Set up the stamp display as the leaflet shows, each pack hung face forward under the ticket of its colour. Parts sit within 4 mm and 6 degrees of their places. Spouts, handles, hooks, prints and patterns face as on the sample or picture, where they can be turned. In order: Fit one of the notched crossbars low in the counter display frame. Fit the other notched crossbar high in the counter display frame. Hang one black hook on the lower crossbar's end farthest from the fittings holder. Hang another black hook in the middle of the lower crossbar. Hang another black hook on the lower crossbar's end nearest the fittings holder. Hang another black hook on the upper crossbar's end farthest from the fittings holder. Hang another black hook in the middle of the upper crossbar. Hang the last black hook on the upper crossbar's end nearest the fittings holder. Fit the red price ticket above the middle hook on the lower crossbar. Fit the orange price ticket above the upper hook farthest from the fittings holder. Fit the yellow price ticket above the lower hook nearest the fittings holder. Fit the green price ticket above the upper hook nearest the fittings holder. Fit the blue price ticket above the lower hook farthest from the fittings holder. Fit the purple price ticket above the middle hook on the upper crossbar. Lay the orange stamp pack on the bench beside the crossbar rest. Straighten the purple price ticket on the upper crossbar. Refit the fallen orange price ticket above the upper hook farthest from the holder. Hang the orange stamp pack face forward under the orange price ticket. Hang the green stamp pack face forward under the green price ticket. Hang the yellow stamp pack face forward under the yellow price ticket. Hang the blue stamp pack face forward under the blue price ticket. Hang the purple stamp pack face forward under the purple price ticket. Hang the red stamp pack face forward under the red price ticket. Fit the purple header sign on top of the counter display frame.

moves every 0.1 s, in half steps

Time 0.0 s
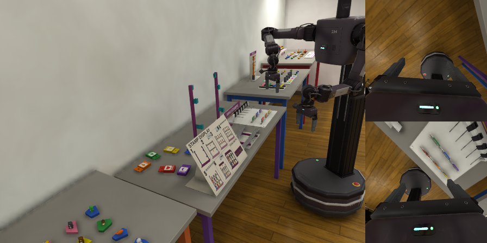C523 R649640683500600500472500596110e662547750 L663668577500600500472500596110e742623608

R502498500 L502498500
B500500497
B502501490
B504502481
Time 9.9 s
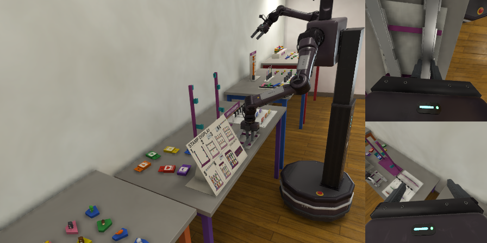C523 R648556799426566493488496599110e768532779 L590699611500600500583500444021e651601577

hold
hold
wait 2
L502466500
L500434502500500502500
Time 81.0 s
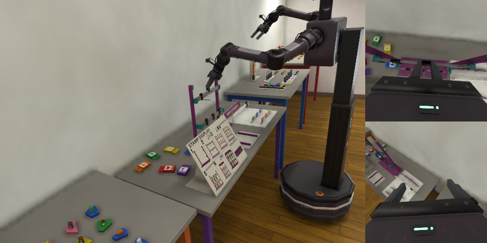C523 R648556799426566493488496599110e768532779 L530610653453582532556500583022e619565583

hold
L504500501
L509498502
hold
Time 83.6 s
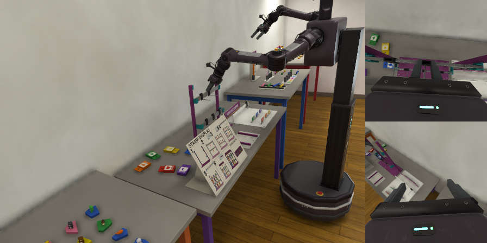C523 R648556799426566493488496599110e768532779 L530617654452582533556500583022e620566582

hold
hold
L504498499
hold
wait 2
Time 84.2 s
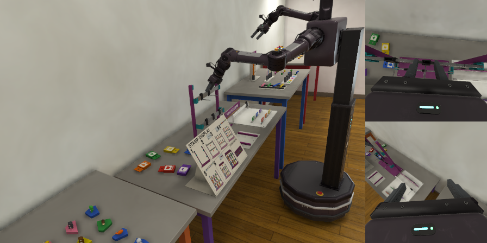C523 R648556799426566493488496599110e768532779 L530618653452582533556500583041e620566582

L517476492
L534456488500502500500
L554464504498508498500
L568484530497516497500
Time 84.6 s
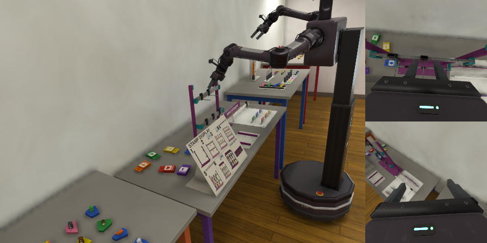C523 R648556799426566493488496599110e768532779 L535612652453582533557500582041e622562578

L575504551497522495500
L577520567498526492500
L578530572498524492500
L576532571499520494500e486528530
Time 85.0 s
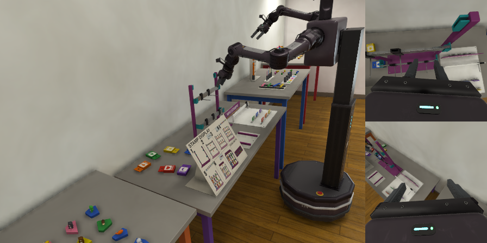C523 R648556799426566493488496599110e768532779 L553615666464585539572499570041e621565580

L575536569499516494500e487534534
L573536569499512494500e487538540
L571540568499508494500
L569542568499506496500
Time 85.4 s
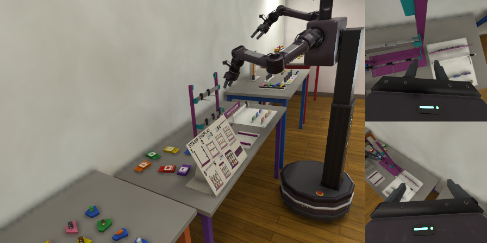C523 R648556799425566493488496599110e768531779 L568624682471587541578496563041e619572587

L569546568501502496500
L565546567501498496500
L564548565501496496500
L564548565501494496500
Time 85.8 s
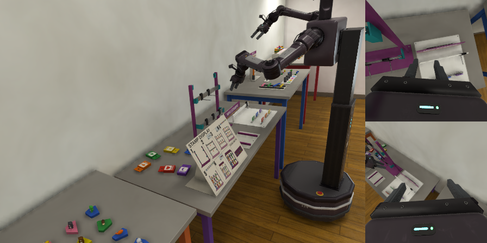C523 R648556799426566493488496599110e768531779 L581633696474587541578494563041e618582597

L564550565501494496500
L562550566502492498500
L560550564502492500500
L558550565502492502500
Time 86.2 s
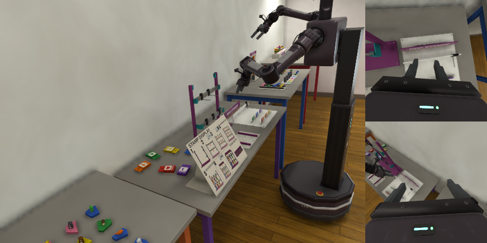C523 R648556799426566493488496599110e768531779 L596646712473588540574491567041e620592609

L558552565502490502500
L558552567501488504500e518534562
L556550565501488506500
L554550566502488508500
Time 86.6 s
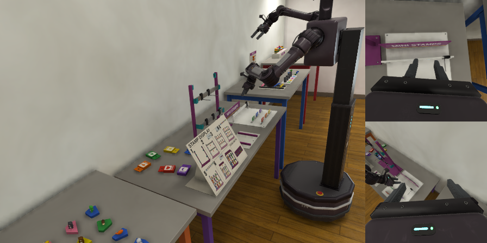C523 R648556799426566493488496599110e768532779 L608658728468587538568493573041e625600622

L553552564502488510500
L550552565501486512500
L543552562501486512500
L534550558503488512500e519496582
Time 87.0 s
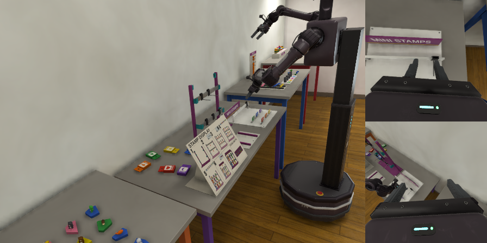C523 R648556799426566493488496599110e768531779 L618668741459584535561497579041e631603638

L518546545502492510500
L503542532501494506500
L493538522
L485532514
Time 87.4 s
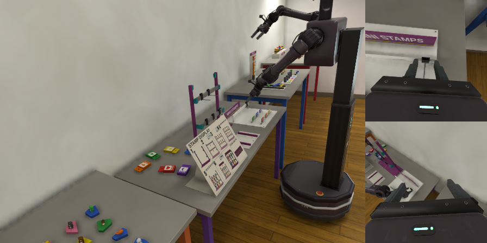C523 R648556799425566493488496599110e768532779 L621680751451581532556501583041e635603650

L487518505
hold
hold
hold
hold
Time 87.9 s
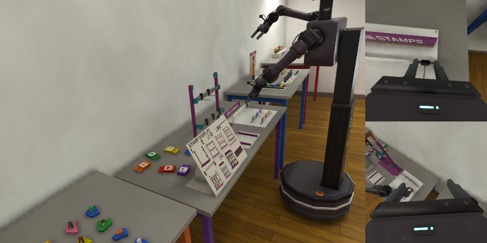C523 R648556799425566493488496599110e768532779 L619682752452581533556500583041e635603651

hold
L499500496
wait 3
L501498496500500500460
L499498496500500500460
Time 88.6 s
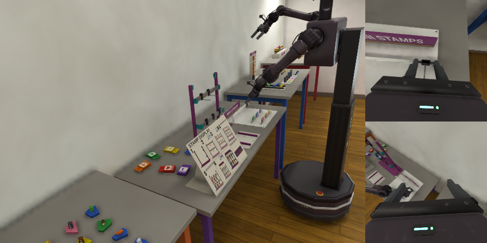C523 R648556799425566493488496599110e768532779 L619683752452581533556500583041e635603651

L499498496500500500460
hold
L502498498502500500474
hold
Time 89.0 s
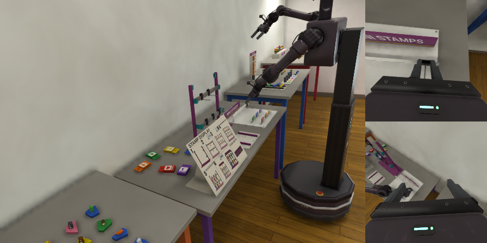C523 R648556799425566493488496599110e768532779 L619683752452581533556500583023e635603651

hold
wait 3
L500470498
L499440496
L493430489502504500500
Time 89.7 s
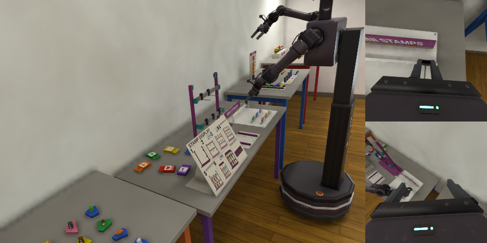C523 R648557800425566493488496599110e768532779 L619676752452581533556499583022e634602649

L485434479503510497500e472490465
L472432467505520495500e463484445
L459428456508526490500e460482425
L453430447510530490500e460478417
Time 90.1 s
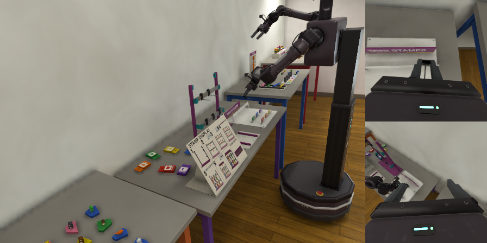C523 R648556799425566493488496599110e768532779 L613661745461581543567494574022e626600635

L450430442508530490500e463470420
L447432440506526492500e469464429
L445434439507520494500e473460434
L443436437503516495500
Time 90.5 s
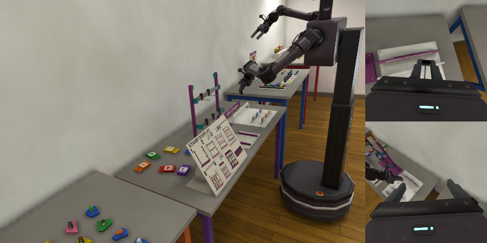C523 R648556799425566493488496599110e768532779 L602647733475580554579486559022e619592618

L442436435502512498500
L440438434500508502500
L439442432499504504500
L437444430495498505500
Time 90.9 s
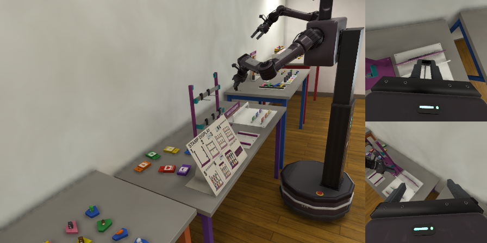C523 R648556799425566493488496599110e768532779 L589633718478580555583486553022e616583605

L435446429494494508500
L433448429494492510500
L432450427494488510500
L434450425492486510500e498462472
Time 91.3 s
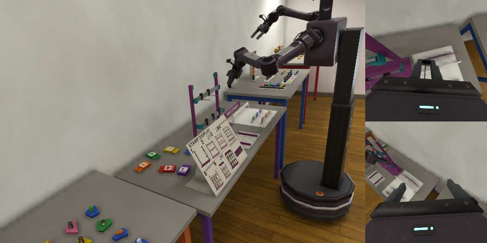C523 R648556799425566493488496599110e768532779 L573622703469581550580494559022e615575596

L434450425492484512500e498462474
L433452423492484512500
L433454423494482510500
L437460422495478505500
